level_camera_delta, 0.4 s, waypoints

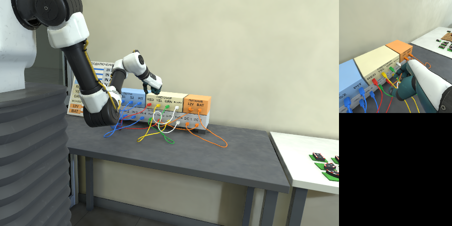R -80 172 1180, -16 79 59, 97 0 26, 17, tips 16 25 124, 15 69 126, 6 44 74, -10 40 66, -22 39 59. Base. Camera 395, 1 23 97, 100 -6 0

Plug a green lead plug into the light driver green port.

done
